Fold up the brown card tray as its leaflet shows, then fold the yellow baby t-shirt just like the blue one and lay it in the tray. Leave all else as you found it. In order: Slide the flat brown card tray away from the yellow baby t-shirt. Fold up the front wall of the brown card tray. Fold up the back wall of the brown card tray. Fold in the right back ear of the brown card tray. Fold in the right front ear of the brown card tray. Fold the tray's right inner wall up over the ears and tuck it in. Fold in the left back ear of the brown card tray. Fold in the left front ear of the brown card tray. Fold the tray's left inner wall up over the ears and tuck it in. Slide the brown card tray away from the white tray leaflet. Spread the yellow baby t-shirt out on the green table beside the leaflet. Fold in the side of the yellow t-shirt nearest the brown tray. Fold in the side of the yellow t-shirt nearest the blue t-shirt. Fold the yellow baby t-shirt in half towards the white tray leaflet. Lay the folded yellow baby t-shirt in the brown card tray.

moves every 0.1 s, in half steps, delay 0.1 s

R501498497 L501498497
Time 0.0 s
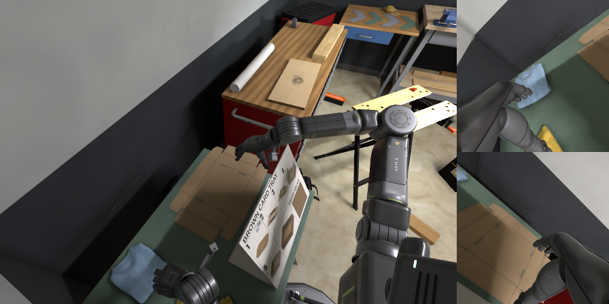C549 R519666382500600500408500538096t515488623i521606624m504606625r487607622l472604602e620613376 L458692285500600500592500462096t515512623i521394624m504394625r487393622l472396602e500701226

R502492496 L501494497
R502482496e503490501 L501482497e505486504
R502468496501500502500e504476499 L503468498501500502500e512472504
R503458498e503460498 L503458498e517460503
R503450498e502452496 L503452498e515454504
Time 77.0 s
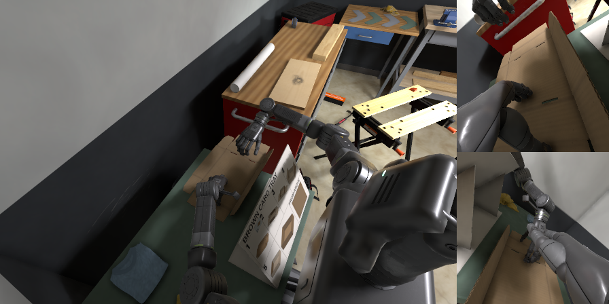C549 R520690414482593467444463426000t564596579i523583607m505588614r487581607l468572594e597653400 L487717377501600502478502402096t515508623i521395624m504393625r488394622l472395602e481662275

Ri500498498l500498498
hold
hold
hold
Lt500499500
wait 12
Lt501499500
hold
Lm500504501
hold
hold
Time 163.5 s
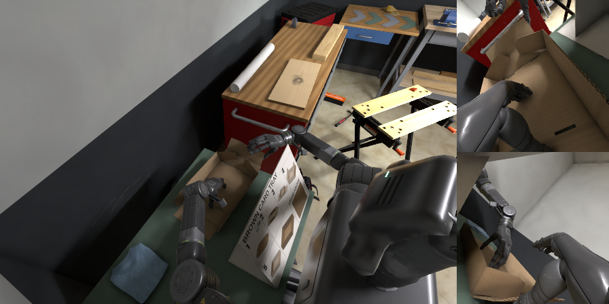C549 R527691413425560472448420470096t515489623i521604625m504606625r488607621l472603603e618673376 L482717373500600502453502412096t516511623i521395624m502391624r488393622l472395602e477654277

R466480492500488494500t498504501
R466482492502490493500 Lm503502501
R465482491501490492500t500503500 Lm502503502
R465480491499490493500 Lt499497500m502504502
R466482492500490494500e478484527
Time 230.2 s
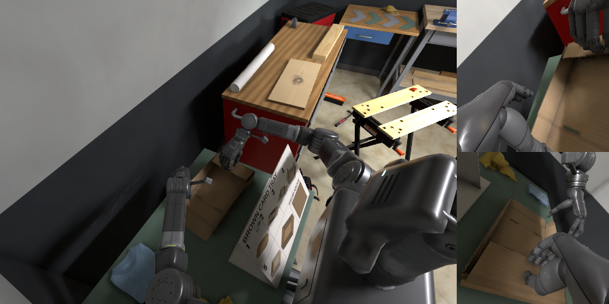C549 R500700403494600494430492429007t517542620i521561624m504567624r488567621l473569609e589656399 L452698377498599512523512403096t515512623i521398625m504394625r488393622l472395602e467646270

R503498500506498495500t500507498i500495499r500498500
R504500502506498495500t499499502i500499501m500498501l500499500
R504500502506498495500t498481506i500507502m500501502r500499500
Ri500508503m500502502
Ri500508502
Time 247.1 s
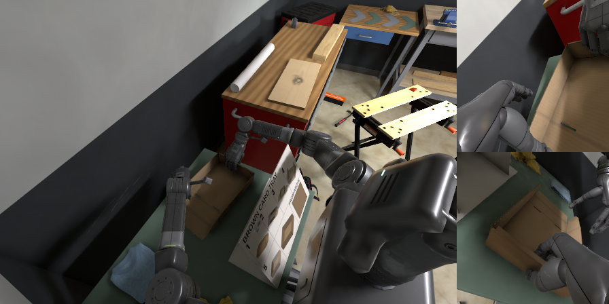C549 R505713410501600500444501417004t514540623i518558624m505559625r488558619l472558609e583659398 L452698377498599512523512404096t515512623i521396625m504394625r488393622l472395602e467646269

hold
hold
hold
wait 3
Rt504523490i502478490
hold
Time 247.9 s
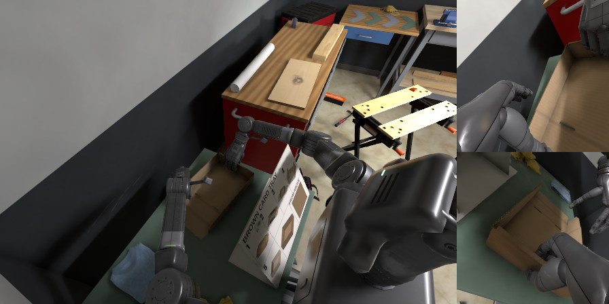C549 R505713410501600500444501417004t514539623i519558624m504558625r488558620l472557609e583659398 L452698377498599512523512404096t515512623i521396625m504394625r488393622l472395602e467646269

hold
Rt501524489i496481491l500498499
Rt501525489i495483492
Ri497481491l500497499
Ri503478489r500500501
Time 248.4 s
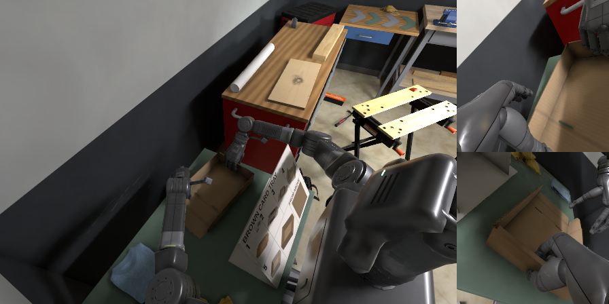C549 R505713410501600500444501417004t514539623i517558624m504558625r488558619l473556609e583659398 L452698377498599512523512404096t515512623i521396625m504394625r488393622l472395602e467646269

Rt504525489i502477489m500493497l500499500
hold
R500502497502500499500t503523490i500479490m500494497r500499500l499499500
R500508497504500499500t502522491i499481491m500495498
R500510497504500499500i498482492
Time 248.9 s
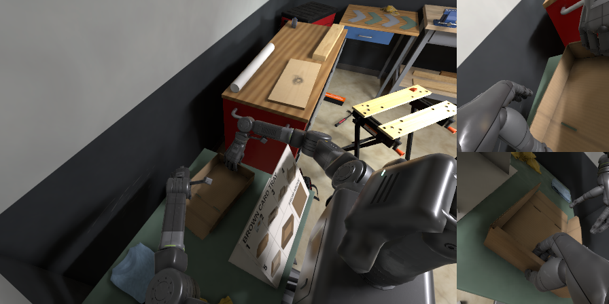C549 R504713410501600501443502418004t517538624i525556624m504557624r488558620l472555609e583659398 L452698377498599512523512404096t515512623i521396625m504394625r488393622l472395602e467645269

R505514496503498497500t499522491i495484493m500497499r500499500l500499500
R506516495503498495500i493486494l501499500
R505516496i494485493
R503516497503500495500i497483492r500499500l502499499
R502516496504500496500
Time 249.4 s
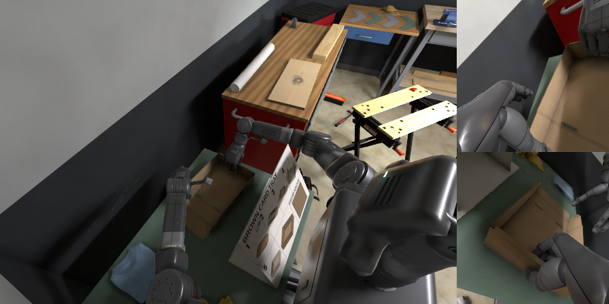C549 R505713410503600504444505418004t515539623i520557624m504558625r488557621l472555609e582659398 L452698376497599512523512403096t515512623i521396625m504394625r488393622l472395602e467646270

R501516499t501520492i500482492r500498499
hold
hold
R503516497t499521491i496484493r500499500l500501500
hold
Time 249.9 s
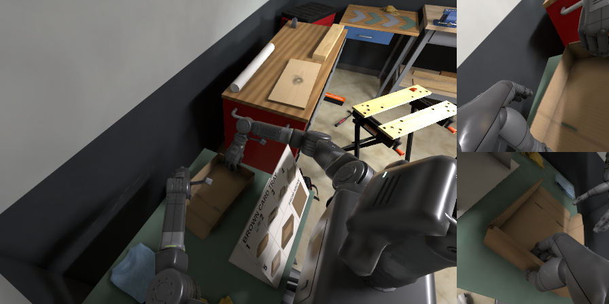C549 R504713410503600506443506418004t517538624i524556624m504557624r488557620l474555608e582659398 L452698376498599512523512404096t515512623i521396625m504394625r488393622l472395602e467646270

hold
R503516497
hold
hold
Rt503526488i498487495m500494497l499501500
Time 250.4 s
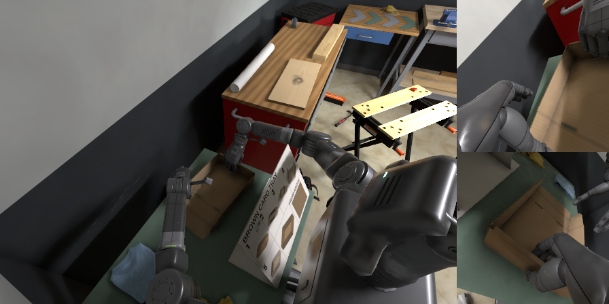C549 R504714410503600506443506418004t516538623i522557624m504557625r488557621l474556608e582659398 L452698377497599512523512404096t515512623i521396625m504394625r488393622l472395602e467645270

hold
hold
R503516497
hold
hold
Rt502525489
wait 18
Rt501524490m501494498r500498499
hold
hold
hold
hold
hold
hold
hold
hold
hold
R503518497t501526488i498485494m500494497
R503522497503500495500
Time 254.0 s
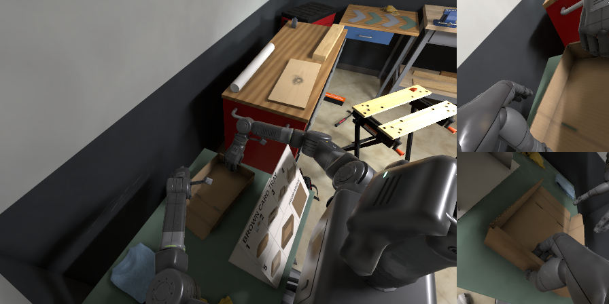C549 R505714410503600506444506418004t516539623i522557625m504557625r487557620l473557608e583659398 L452698376497599512523512404096t515512623i521396625m504394625r488393622l472395602e467645270

R502522496506500495500t503528487
R500522497506500495500
R501524499505500493500
R501524499505500493500
R501524499506500495500
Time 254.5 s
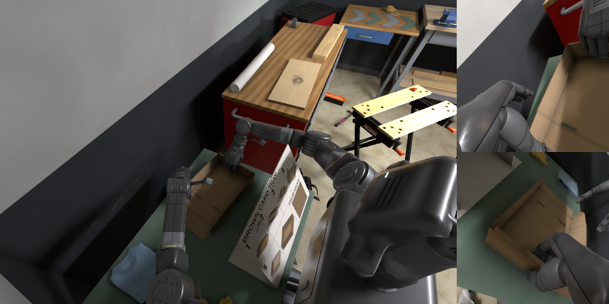C549 R505714410506599509444511418004t515539623i520557624m504557624r487557620l473557608e582659398 L452698376497599512523512404096t515512623i521396625m504394625r488393622l472395602e467645270

R501524499506500495500
R502524499505500493500
hold
hold
R503526500
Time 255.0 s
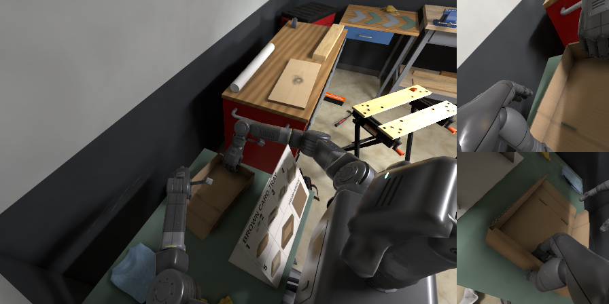C549 R505714410509599513444515418004t516539623i520557624m504557624r487557620l473557608e581658398 L452698376497599512523512404096t515512623i521396625m504394625r488393622l472395602e467645270

hold
hold
R503524500
hold
hold
R503526500
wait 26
R503524500t503526488i500486495r500499500
R503516500497500500500t503524490i500488496
R503508500491500502500t502522491m500496499
R503502500488500505500t502521491i500489496
R503500500490500506500t502520492
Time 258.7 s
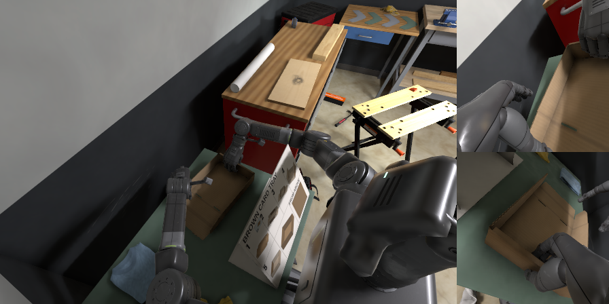C549 R505714410507599509444511418004t516539623i520558625m504558624r487557621l473557608e582659398 L452698377497599512523512404096t515512623i521396625m504394625r488393622l472395602e467646270

R507502502493502504500t502519492
R515502505t502519493i500489496
R521502508498502501500t502518493
R522502510
R523502511500502500500
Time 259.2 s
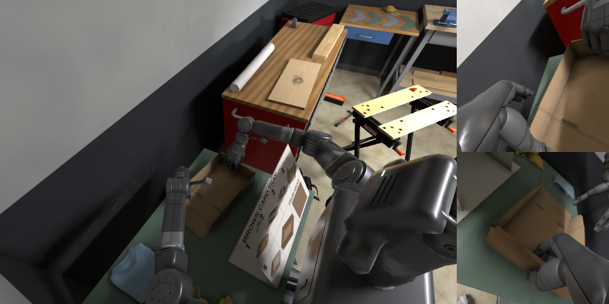C549 R507713412503600503443505418004t516539623i520558625m504558625r487557621l473557608e585658398 L452698377498599512523512404096t515512623i521396625m504394625r488393622l472395602e467645270

R522502513500502500500
R521502511498502501500
R522502510498502501500t501517494m501495498l500501500
R522502510
R522502510500502500500
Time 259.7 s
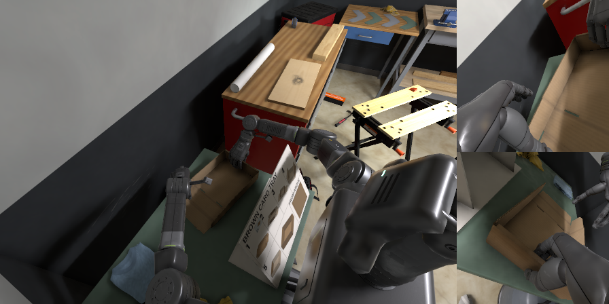C549 R512713415502600502442503419004t516539624i520559625m504558625r487557621l473557608e589657399 L452698377498599512523512404096t515512623i521396625m504394625r488393622l472395602e467645270

R515502505
hold
hold
hold
Rt501516494r501499500
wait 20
Rm500494497
hold
hold
L485504483500504500500
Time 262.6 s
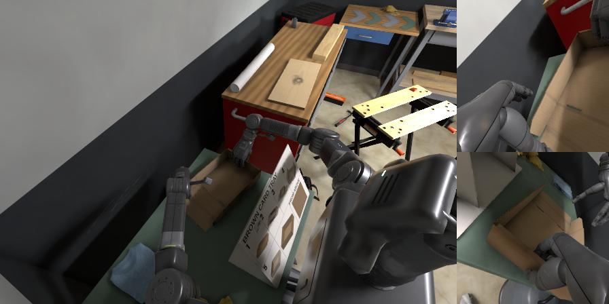C549 R514713416502600502441503419004t516539624i520559625m504558625r488557621l473558608e590657399 L452698377498599512523512404096t515512623i521396625m504394625r488393622l472395602e467645270

L471510470500506500500
R504502499 L461514462500506500500e485502474
L464516465500508500500
L477522477
L496530490
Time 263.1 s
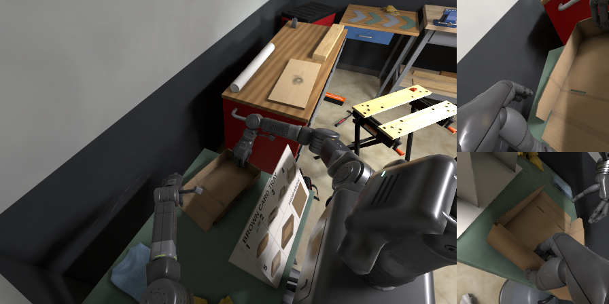C549 R514713416502600502441503419004t516539624i520559625m504558625r488557621l473558608e590657399 L444703369498599512518512402096t515512623i521396625m504394625r488393622l472395602e464647264

L505534496
L505532496
L512520489
L517506483
L520500477
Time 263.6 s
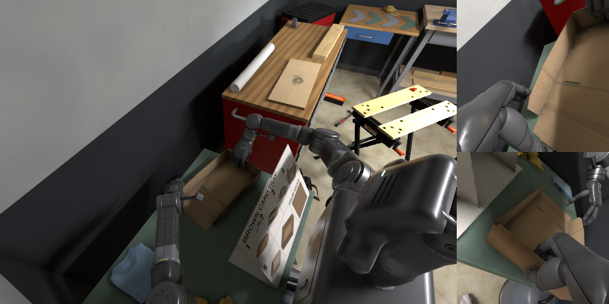C549 R514713416502600502441503419004t516539624i520559625m504558625r488557621l473558608e590657399 L446709368498599512518512402096t515512623i521396625m504394625r488393622l472395602e465651262

L523500477i501498499
L525500480i501498499
L528498483
L529498485i501497499
L531498486i500496498e495500486
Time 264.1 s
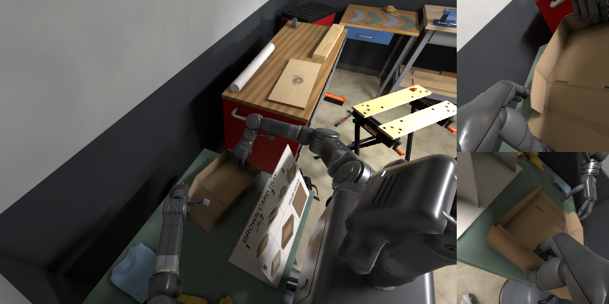C549 R514713416502600502441503419004t516539624i520558625m504558625r488557621l473558608e590657399 L452710363498599512518512402096t515512623i521397625m504394625r488393622l472395602e463653256

L532498491i500495498
L531498496
L534498499i501496498
L534498499
L532498503i501495498
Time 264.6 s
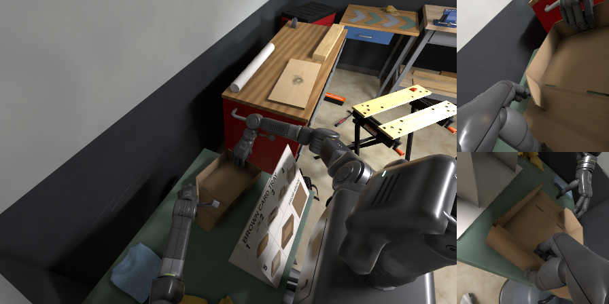C549 R514713416502600502441503419004t516539624i520558625m504558625r488557621l473558608e590657399 L461710362498599512518512402096t515512623i521395624m504394625r488393622l472395602e463654255

L531498510
L530496513i501495498
L528496513
L525496516
L523498517
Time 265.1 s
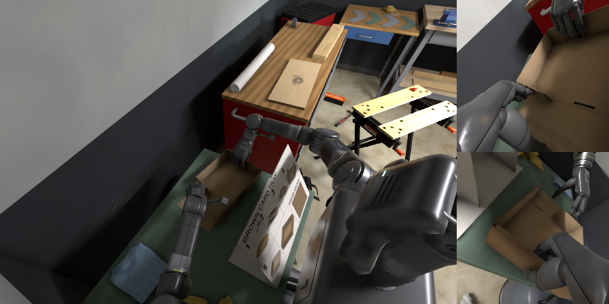C549 R514713416502600502441503419004t516539624i520558625m504558625r488557621l473558608e590657399 L468709366498599512518512402096t515512623i521394624m504394625r488393622l472395602e465656258

L519498518
L520498520
L514498519
L510498520i502497498
L509498522
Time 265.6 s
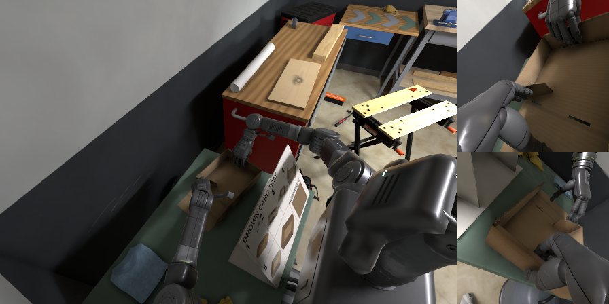C549 R514713416502600502441503419004t516539624i520558625m504558625r488557621l473558608e590657399 L472710372498599512518512402096t515512623i521394624m504394625r488393622l472395602e469656264

L510496520
Li500497499
L501498502i499499499
Li499499500m501499500
hold
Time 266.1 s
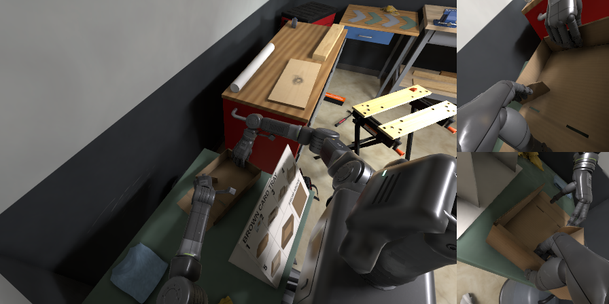C549 R514713416502600502441503419004t516539624i520558625m504558625r488557621l473558608e590657399 L473710375498599512518512402096t515512623i522393624m504394625r488393622l472395602e470656267

hold
L502498499m500499500
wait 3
L503486492505510496500e488490489
L507476486508520493500e479486479
L505470482509522492500e477486477
L508472482508522491500
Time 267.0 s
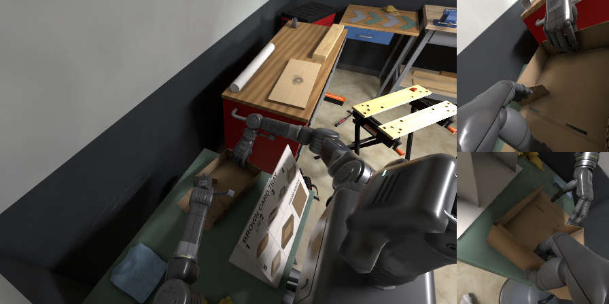C549 R514713416502600502441503419004t516539624i520558625m504558624r488557621l473558608e590657399 L474707373502599515509515402096t515512623i521394624m504393625r488393622l472395602e467654263

L510470484508524491500
L510472484509524492500
L516472478509524489500
L523476472507524486500
L526476469505526488500
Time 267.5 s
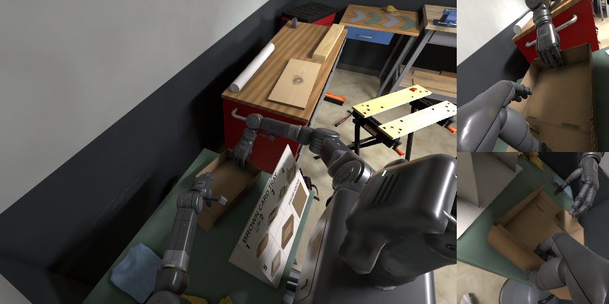C549 R514713416502600502441503419004t516539624i520558625m504558624r488557621l473558608e590657399 L478700369515597521490522403096t515512623i521394624m504393625r488393622l472395602e463653257

L529478469506526489500
L527478471506524489500
L529480469505524488500
L536486468505524488500
Rt502515494m501493497r499499500 L542498466502522487500
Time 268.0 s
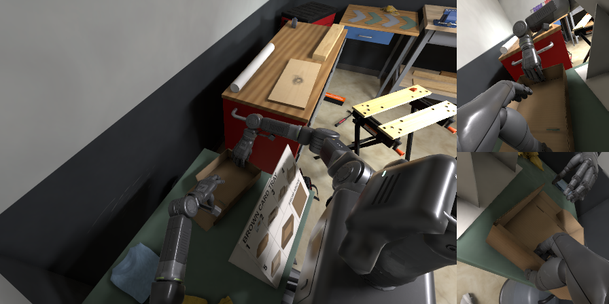C549 R514713416502600502441503419004t516539624i520558625m504558624r488557621l473558608e590657399 L486694361530593521471530409096t515512623i521394624m504393625r488393622l472395602e463657252

L546502467502522487500
L543506470504520489500e508518493
L527518482502514493500
L509530492
L500536500
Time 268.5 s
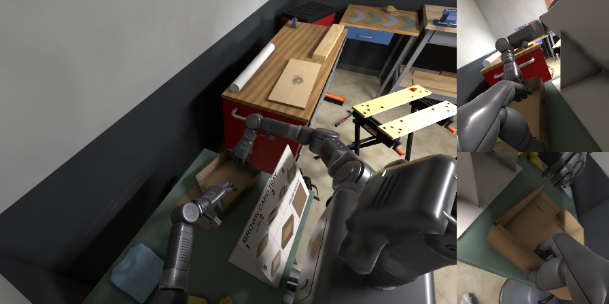C549 R514713416502600502441503419004t516539624i520558625m505557624r487557621l473558608e590657399 L496697354541590517459534415096t515512623i521394624m504393625r488393622l472395602e466662250

L496534501
L488522508501498502500
Rt501515494m500494497r500498499 L481508514501496502500
L478502517501496502500
L478500517501496502500
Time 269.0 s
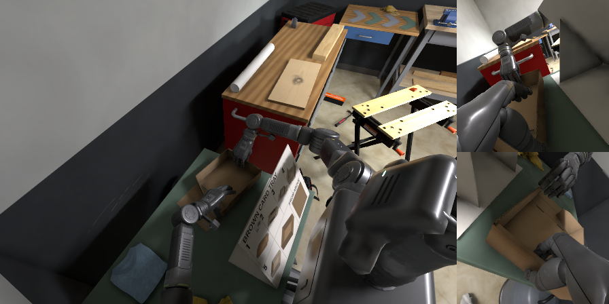C549 R514713416502600502441503419004t516539624i520558625m504557624r487556621l473558608e590657399 L493703357540590518460535415096t515512623i521394624m504393625r488393622l472395602e468664253

L479500521500496503500
L480498526500496503500
L481496527501494502500
L483496526501494502500t499500500
L488498529503494503500
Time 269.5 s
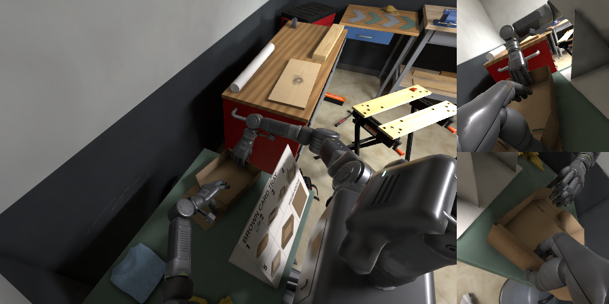C549 R514714416502600502441503419004t516538624i520558625m504557624r487556621l473558608e590657399 L487704364538590520464534413096t516512623i521394624m504393625r488393622l472395602e470663259

L492498531e508486530
L495498531501496502500t499499500e505478530
L498496531500494503500e504476531
L502498530501494504500t499498500e504478529
L508498530503494503500t499496500e505478527
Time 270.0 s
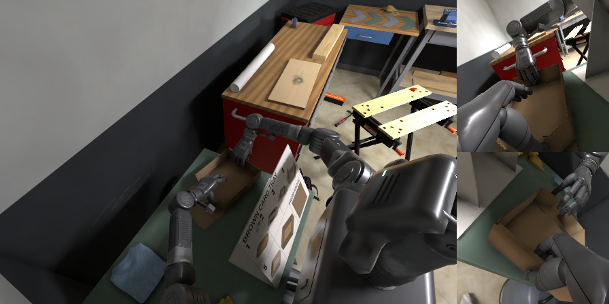C549 R514714416502600502441503419004t516538624i520558625m504557624r487556621l473558608e590657399 L485704372535591522467534412096t515513622i521394624m504393625r488393622l472395602e472658267

L510496529501494502500t499495501e507478529
L510496529501494502500e508480527
L514498525501494502500
L519496521501496502500
Rt500515494 L520496520501496502500t500499500
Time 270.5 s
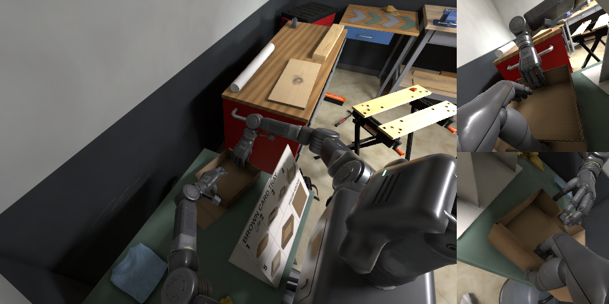C549 R514714416502600502441503419004t516538624i520558625m504557624r487556621l473558608e590657399 L488704380533591524471534411096t514509623i521394624m504393625r488393622l472395602e474654273

L519498518503496503500t501499500
L519498515500496503500
L523498511501496502500
L522498510501494502500
L521500506
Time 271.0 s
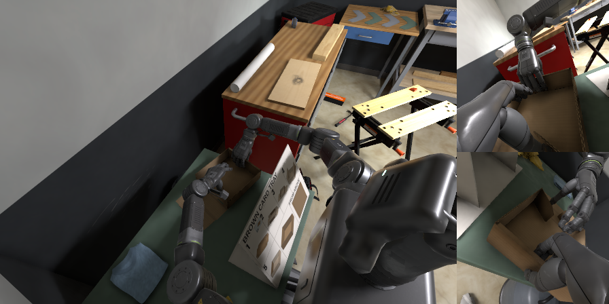C549 R514714416502600502441503419004t516538623i520558625m504557624r487556621l473558608e590657399 L493704385530592526473534410096t515509623i521394624m504393625r488393622l472395602e476653276

L514496504501498502500
Lt501499500
hold
Lt502499501
hold
hold
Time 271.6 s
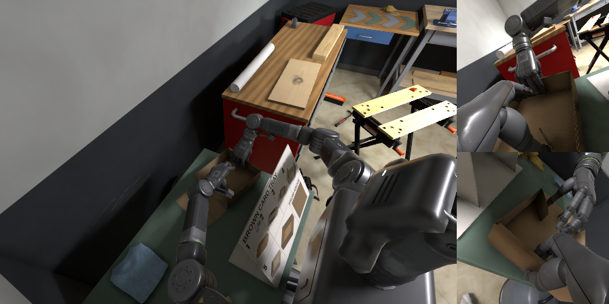C549 R514714416502600502441503419004t516538624i520558625m504557624r487556621l473558608e590657399 L495703386529592527475535410096t515509623i521394624m504393625r488393622l472395602e476653276

hold
Rt499515495r501499500
hold
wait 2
L492496491t500496501i500504501m500504500r500504500l500503502
L483492483t499495502i500507501m500503500r500502500l500502501
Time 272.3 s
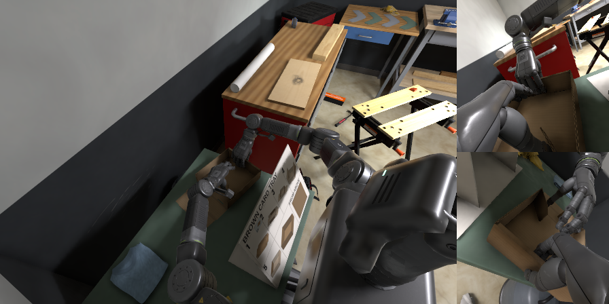C549 R514713416502600502441503419004t516538624i520558625m504557624r488555621l473558608e590656399 L495703386529592527475535410096t516508624i521394624m504393625r488394622l472396602e475653275

L476490479501498502500t499497501i500507501m500505500r500504500l500503502
L477488480t499496500i500506500m500505500r500504500l500504502
L476490479501500502500i500505500m500505500l500505502e480488483
L477488480503500503500i500506500m500507500r500506500e480488483
L477488480t501496500i500505500l500505502
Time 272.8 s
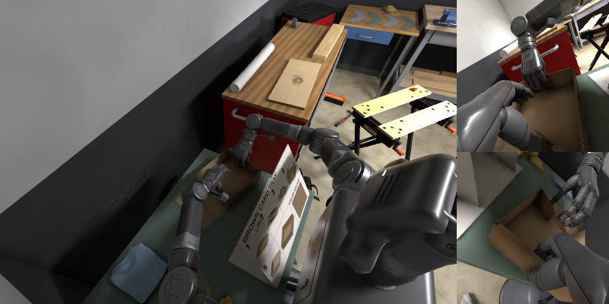C549 R514714416502600502441503419004t516538624i520558625m504557624r488555621l473558608e590657399 L489701381527592528475535410084t514502625i521405625m504401625r488400622l472403606e470651270

L480488480501498502500t501493500i500506500m500507500r500506500l500506503
L481486482501498502500t500495500i500506500m500505500r500509500l501507503
L485482483504498502500t500494500i500506500m500507500r500511500l501508502
L490480485504498502500t500491500i500506500m500511500r500511500
L490480485504498502500t500493500i500508500m500512500r500510500l500506500
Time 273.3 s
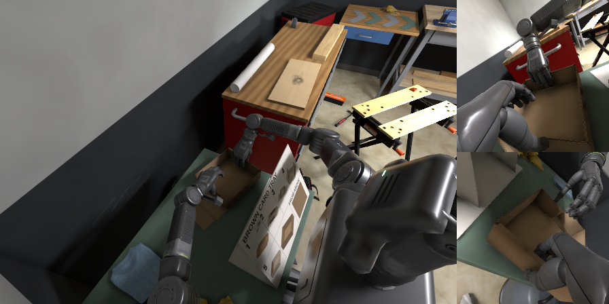C549 R514713416502600502441503419004t516538624i520558625m504557624r488555621l473558608e590657399 L484698377525592531476537410068t515495624i521414625m504411625r488413622l473413610e466650264

L488480486t500490500i500506500m500511500r500505500
L487480485503498500500t500489500i500507500m500506500r500506500l500506500
L490480485506498500500t500490500i500505500m500505500r500505500l500509500
L490482485t500496500i500505500m500505500r500505500l500504500
L495488491t500497500i500505500m500505500r500505500l500504500
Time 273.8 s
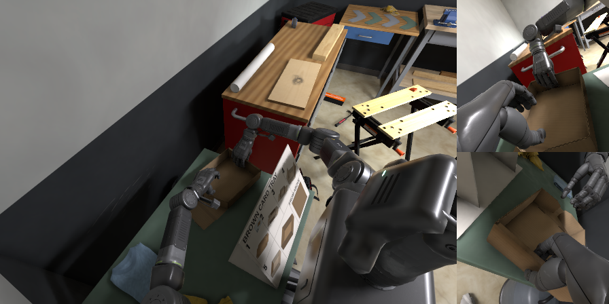C549 R514713416502600502441503419004t516538624i520558625m504557624r488555621l473558608e590657399 L481693374524591535477540411041t515480625i521424625m504424625r488423622l473423609e462649259

Lt500497500i500505500m500504500r500505500l500503500
Lt500495499i500502500m500501500
L500498497t501485497i500507499m500504499
Lt500497500i500501500m500501500
L500496497503500500500t500503501
